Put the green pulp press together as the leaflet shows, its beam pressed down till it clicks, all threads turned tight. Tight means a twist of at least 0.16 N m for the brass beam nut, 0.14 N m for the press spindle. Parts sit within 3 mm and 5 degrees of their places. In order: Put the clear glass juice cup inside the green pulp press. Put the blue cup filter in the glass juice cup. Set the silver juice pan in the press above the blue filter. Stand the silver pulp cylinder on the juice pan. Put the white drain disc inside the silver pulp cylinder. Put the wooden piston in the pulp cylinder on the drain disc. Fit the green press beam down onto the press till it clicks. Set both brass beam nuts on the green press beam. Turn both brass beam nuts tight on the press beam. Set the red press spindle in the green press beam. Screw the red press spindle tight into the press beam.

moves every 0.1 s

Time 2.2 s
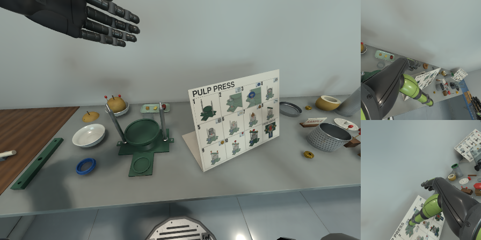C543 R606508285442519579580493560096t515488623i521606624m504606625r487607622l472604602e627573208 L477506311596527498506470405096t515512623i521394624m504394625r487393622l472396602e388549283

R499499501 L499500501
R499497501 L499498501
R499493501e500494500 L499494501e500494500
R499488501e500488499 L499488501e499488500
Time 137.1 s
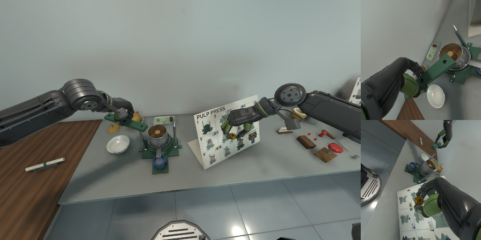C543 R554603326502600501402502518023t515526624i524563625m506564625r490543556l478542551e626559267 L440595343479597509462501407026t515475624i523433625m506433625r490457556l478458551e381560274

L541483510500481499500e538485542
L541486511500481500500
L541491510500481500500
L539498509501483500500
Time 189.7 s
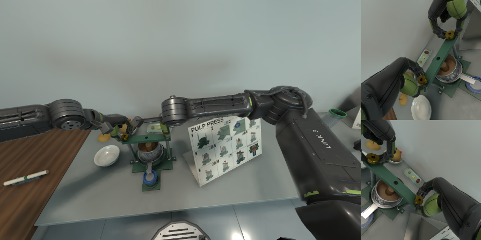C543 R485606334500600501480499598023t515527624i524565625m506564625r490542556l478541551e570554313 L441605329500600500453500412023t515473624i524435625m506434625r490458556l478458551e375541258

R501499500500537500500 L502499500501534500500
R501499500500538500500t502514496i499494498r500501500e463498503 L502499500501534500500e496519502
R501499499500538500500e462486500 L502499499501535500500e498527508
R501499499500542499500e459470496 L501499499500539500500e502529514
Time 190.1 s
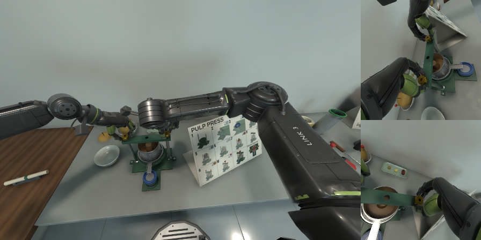C543 R485606334501600502536498593023t515527624i524565625m506564625r490543556l478541551e555552314 L441605330500600500415500447023t515473624i524435625m506435624r490458556l478458551e374548259

R501499500500548500500e454467492 L501499499500544501500e509528522
R501499500500553500500e457486492 L502499499500549500500
R501499500500556500500e461504493 L502499499500552500500
R502499500499557500500e464502491 L502499499500553500500
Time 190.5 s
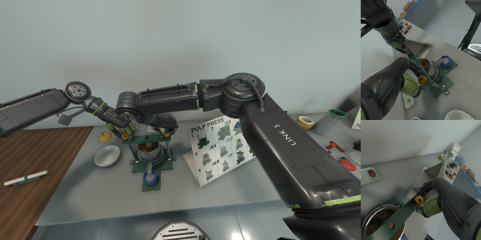C543 R486606334502600502592497538023t514527624i524564625m506564625r490543556l478541551e537545311 L441605329500600500402500518023t516473624i524435625m506435625r490458556l478458551e380556271

R502499499499557501500e467494489 L502499499500553500500
R501498499500544501500t502507499i499497500m500497499e476492490 L502499499500541500500t500493498i500503499m500502499
R501498499500522500500t499500500i500500501m500499500 L502499499500521501500t499500500i500501500m500501500
Rt500498500i500502500m500502500 Lt499502500i500498500m500498500
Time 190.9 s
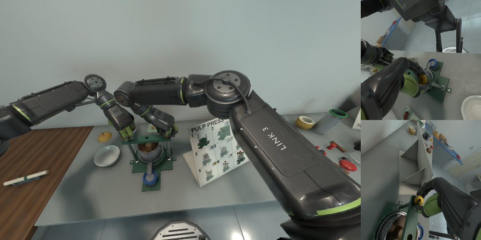C543 R486605334503600502599497489025t513526624i524565626m506565626r490543556l478541551e527543307 L442605329501600499421501561025t516474624i524434625m506435625r490458556l478458551e389557282

R501499499500501501500t501496500i500504500m500504500 Lt499504500i500496500m500495500
Rt501495500i500506500m500507500r500499502l500499502 Lt500504500i500495500m500495500
Rt501496500i500505500m500506500r500498504l500499504 Lt500503500i500497500
Rt501499500r500499503l500499503 Li500498500m500498500r500502503l501502502
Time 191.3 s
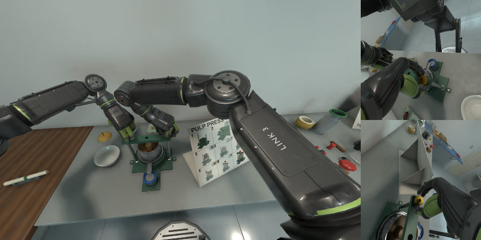C543 R486605334502600502599498488035t514521624i524571625m506572626r490542558l478540553e527543308 L441605329500600499421501561033t516478624i524429625m506430625r490458556l478458551e389557282

Rr500499506l501499505 Lm500498500r500501506l501502505
Li500499500r500501505l501502505
Rr500499505l501499504 Lm500499501l500501503
Rr500500502 Lr500500502l500500502
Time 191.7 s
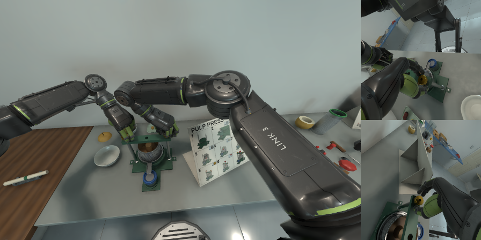C543 R486605334502600502599498488036t515521624i524572625m506573626r490540565l479539559e527543308 L441605329500600499421500561035t515478624i524428625m507428625r490460561l478461556e389557282

Rr500500502 Lr500500502l500500502
Rr500500501 Lr500500502
R502500499500487500500e504502502 L501499499500488500500r500500502l500500502
R502500499500464500500e517506507 L501499499500467500500r500500502
R501499499500448500500e527507510 L500498498501452500500r500500502
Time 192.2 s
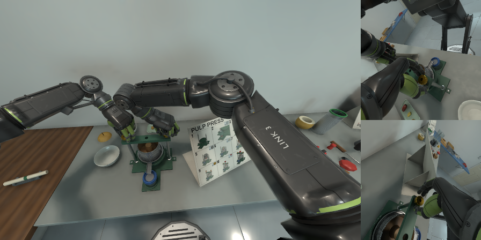C543 R486606334502600501599498514036t515521624i524572625m506573626r490540566l479539560e530544309 L441605329500600499409500541035t515479624i524428625m507428626r490460565l478461559e385557278

R501498498500444500500e532502509 L501498498501448500500l501500501
R501498498500445500500e533489505 L501499498500449500500
R502499499500448500500 L502499499500451500500
R502499500500451500500 L502498499500454500500
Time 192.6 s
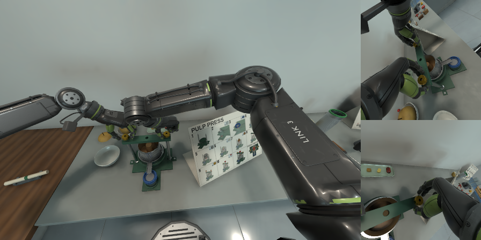C543 R486606335502600502557498582036t515521624i524572625m506573626r490540566l479539560e546541312 L441605329500600500406499467035t515479624i524428625m507428626r490460566l479461560e375555263

R501499499500455501500 L502499499500458499500e492490481
R501499499500458500500 L501499499500461499500
R501499499500459500500 L501499499500463500500
R501499499500459500500 L501499499500463501500
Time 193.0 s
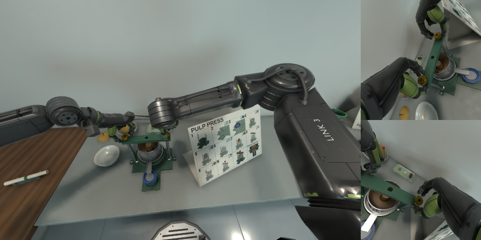C543 R485606335501600502494499600036t515521624i524572625m506573626r490540566l479539560e562541312 L441605329500600500441500419035t515479624i524428625m507428626r490460566l479461560e372551257

R502500499500459500500e536505495 L501499500500462500500e505491509
R502500499499459500500 L501498500500460500500
R501499498499457501500 L501498500500457500500
R501499499500457501500e523508495 L501499500501457500500
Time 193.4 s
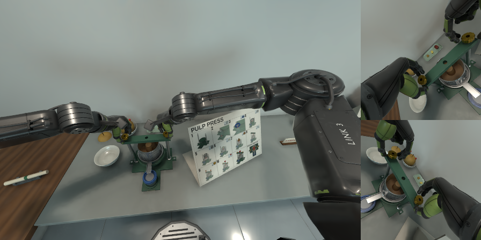C543 R485606334502600500436501577036t515521624i524572625m506573626r490540566l479539560e577544310 L441605330500600500498500400035t515479624i524428625m507428626r490460566l479461560e376548263

R501499500500461501500 L501499499500459500500
R501499500500464500500 L501499499500461501500e524490533
R500499499500463500500 L501499499499462501500
R500498499500463501500e498534505 L501498499499461500500
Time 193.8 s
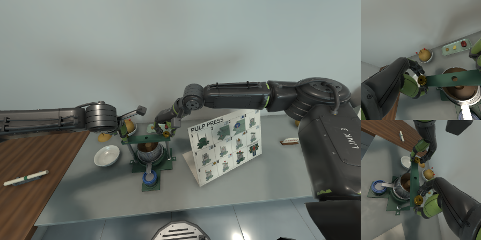C543 R485606334502600500404502529036t515521624i524572625m506573626r490540566l479539560e581548309 L441605330500600501555501416035t515479624i524428625m507428626r490460566l479461560e385544276

R501499499500463501500e492546507 L501499499500460500500
R502500499500461500500e482543507 L502500499500457501500e535486528
R501500499501459500500 L501500499499452500500e541471524
R500499499501458500500 L500498499499448500500e542469519
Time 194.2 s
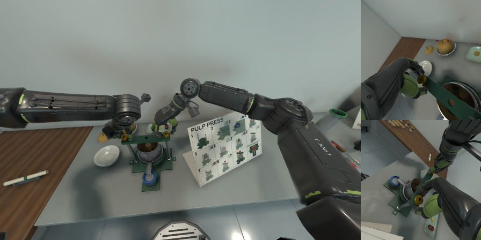C543 R485607334502600500404501471036t515521624i524572625m506573626r490540566l479539560e574564312 L441605329499600501594501467035t515479624i524428625m507428626r490460566l479461560e400538287

R500499498501459500500t500502500i500498500m500497500 L500498498500448500500t500498500i500502500m500503500e539477515
R500499498500470500500t500505500i500495500m500494500 L501498498500463501500t500496500i500505500m500506500e526486509
L501498499500485500500
Rt500504500i500495500m500494500 Lt499496500i500505500m500506500
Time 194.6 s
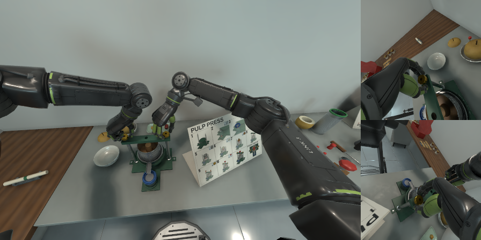C543 R485607333502600499425501434029t515525624i524569625m506569626r490540566l479539560e563565313 L441605329499600500598501519030t516476624i524431625m507432626r490460566l479461560e411530291

Rt500504500i500495500m500494500 Lt499497500i500505500m500501499
Rt500499500i500495500m500494500 Lt500497500i500503500
Rt500502500i500499500m500498499 Lt500499500m500503499
Rt501508498i499497499m500497498r500500499l500500499 Lt500495499i499504499m500506499r500500499l500500499
Rt501514496i499495498m500495497r500500497l501500497 Lt501491498i499506498m500507498r500500497l500500497
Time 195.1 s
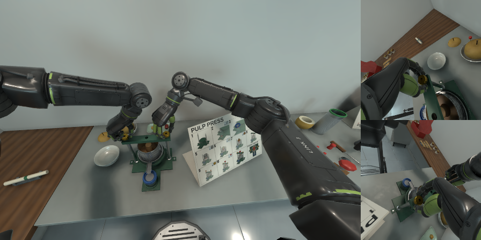C543 R485607333502600500424501434024t515526624i524565626m506565626r490540566l479539559e564565314 L441605329499600500598501520024t515473624i524434626m507434626r490460566l479461559e411531292

Rt501515496i499494498m500493497 Lt501490498m499507498l501500497
Ri499492498m500492497r500500497l501501497 Lt501489497i499506498r500500497
R501499499500512500500r500500497l501500497 L501499499500516500500t501488497i498507498m500508498r500500497l501499497
R501499499501529500500 L501499499500537500500e486493489
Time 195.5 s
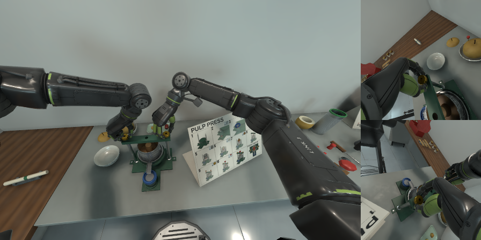C543 R485607333502600499420501440022t515527624i524565625m506565625r490540562l479539556e566565313 L441605329499600500599501510022t515472624i524435625m506435625r490460562l479461556e410530291

R502499499501539500500r500500497l500500498 L501499499501549500500i499507498r500500497l500500498
R502499499500541500500 L501499499501552500500r500499497l500500498e473495479
R501499500500541500500t503514497r500501497l500501498 L501499500500549500500t500488497l500500498
R501499500500541501500 L502499500500545500500
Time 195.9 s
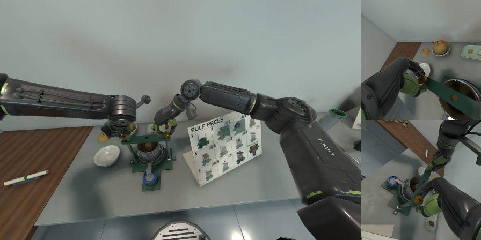C543 R485607334503600500400502496022t514527624i524564625m507565625r490540559l479540553e578562311 L441605330499600501580501440022t516473624i524435625m507435626r490459558l479460553e398528282

R502499499500541501500 L502499499500543500500r500499498l500499498e468506473
R502499499500540500500t502513497i498493498r500501498l500501499e505490498 L502499499500542500500e465516471
R501499499500541500500 L501499499500542500500
R501499499500543500500t502513496r499501499l500501499 L501500499500543499500r499499499l500499499
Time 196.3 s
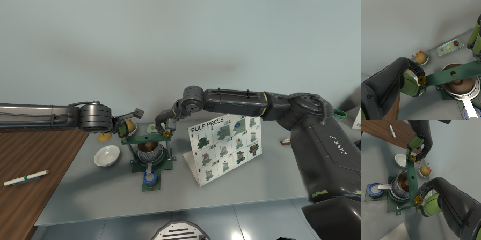C543 R485606334502600500416501554022t515527624i524565626m507565625r490541557l479541552e581557310 L441605330500600500527501404022t515473624i524436625m507435626r490458557l478459551e384534269

R501499499500545500500t502514496r499501499l500501499 L502500499500544500500
R501499500501544500500r499502499 L502500499500543500500
R501499500501540500500 L502500499500539499500e488508482
R501499500500538501500 L502499499500535499500
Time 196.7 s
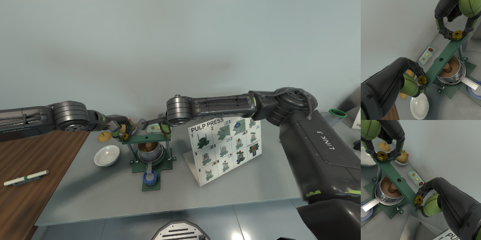C543 R485606334501600501465499594022t515527624i524565625m506564625r490543556l478542551e571555313 L441605330500600500465500406022t515473624i524436625m507435626r490458556l478458551e376539259

R501499500500537501500 L502499499501533500500
R501499500500537500500 L502499499501533500500e495522500
R501499500499537500500e463492502 L502499499501534500500e495529503
R501499499499538500500e462477498 L501500499500536500500e500527511
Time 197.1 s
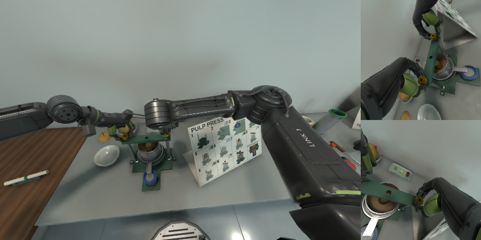C543 R485606334501600501520498598022t514527624i523564625m506564625r489543556l478542551e557554315 L441605330500600500424500434022t515473624i524436625m507436626r490458556l478458551e374547258

R501500499500544499500e457465494 L501500499500541500500t502486496i499505499m499506497r500499500e506527518
R501499500500550500500e453472491 L501500499500546500500
R501499500500554500500 L501500499500550500500
R501499500500556501500e463509494 L502499499500552500500
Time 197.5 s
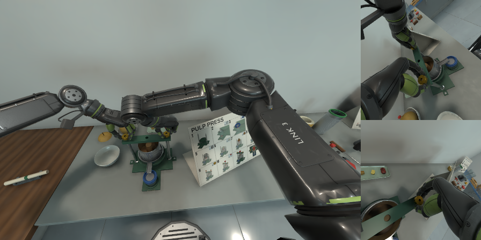C543 R486606335502600502580497560022t514527624i523564625m506564625r489543556l478542551e539545312 L441605330500600500400500496022t516472624i524435625m506435625r490457556l478458550e378555269

R502499500499557501500e465500491 L502499499500553500500t499488497
R501499499499555500500t504512497i500495498m500494498e467493488 L502499499501551500500t499490497i499505498m500505498
R501498499500536500500t502505499i500498499m500498499 L502499499501533500500t500496499i500502499m500502499
R501498499500513501500t500499500i500501500m500501500e492498497 L502499499500512501500t500501500i500499500m500499500
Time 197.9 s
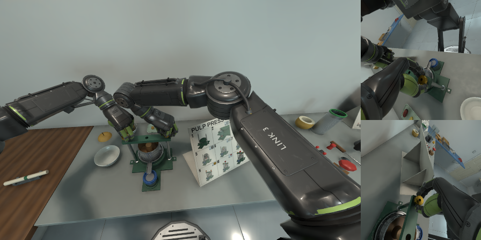C543 R486606334503600502600497491023t513527624i524564625m506565626r489543556l478542551e527544308 L442605329501600499419501559023t516473624i524435625m506436625r490457556l478458550e389556282

Rt500497500i499503500m500502500 Lt500502500i500497500m500496500
R501499499500500501500t501495500i499505500m500504500 Lt499504500i500495500m500495500
Rt501494500i500508500m500507499r500499502l500499501 Lt499505500i500493500m500494500r500500503l500501501
Rt501497500i500505500r500498506l501498505 Lt498505500i500495500r500502506l501502505
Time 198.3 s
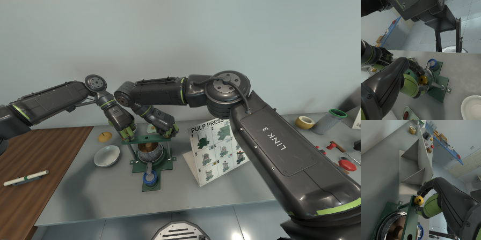C543 R486606334502600502599498489031t513523624i523568625m506568626r489543556l478542551e527543308 L442605329500600499421501561031t516477624i524431625m506431625r490457556l478458551e389556282

Rt501500500m500503500r500499504l500498504 Lt499501500i500498500m501497500r500501504l500501504
Rr501497504l501498504 Lr500502505l501501506
R501499499r500499505l501499504 Lr500501504
Rl501500504 Lr500502503l501501504
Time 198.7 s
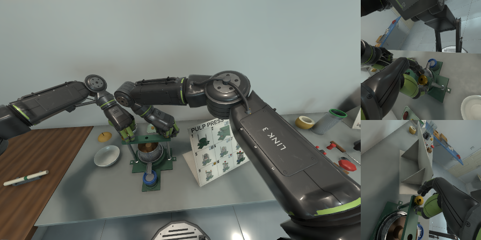C543 R486606334502600501599498489036t514521624i523572625m506573625r490540562l479539557e527543308 L441605329500600499421500561036t515479624i524428625m506427625r490459563l479461557e389556282

Rr500501503 Lr500500502l500500502
Rr500500502 Lr500500502
R501499499500498500500l500500501 L501499499500498500500
R502500499500479500500e508504504 L501499499500480500500
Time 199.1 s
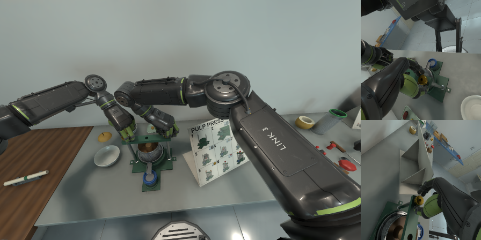C543 R486606334502600501600498491036t514521624i523572625m506573625r490540566l479539559e527543308 L441605329500600499420500560036t515479624i524428625m507427625r490460566l478461559e389556282

R502499499500456500500e522507509 L501499499500460500500
R501499498500445501500e531508511 L500498498500450500500
R501498498501444501500 L501498498501448500500
R502498499501447500500e533485503 L502498499501450500500
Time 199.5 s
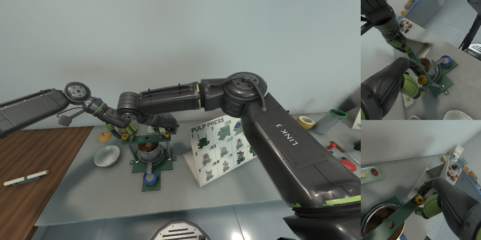C543 R486606334501600502579498561036t514521624i523572625m506573625r490540566l479539560e540544312 L441606329500600500400500495036t515479624i524428625m507427625r490460566l478461559e378555268

R502499499500451500500 L502498499500454500500e486491473
R501500499499454500500 L501499499500458500500
R501500499500458500500 L501499500501461500500
R501499499500460500500 L502499499500463499500
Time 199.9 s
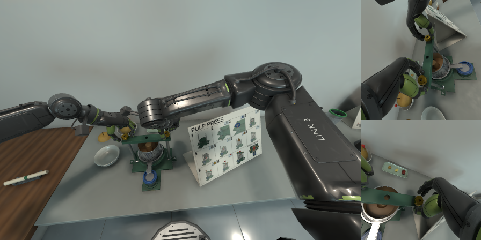C543 R485606335501600502521498598036t514521624i523572625m506573625r490540566l479539560e555540312 L441605330500600500423500436036t515479624i524428625m507427625r490460566l478461559e373552258

R501499499500460500500 L501499498500463500500e499492496
R502499499500460500500 L501499499500463500500e503487503
R502499499500460500500 L502498500500462500500
R502500499500459500500 L501498500500460500500
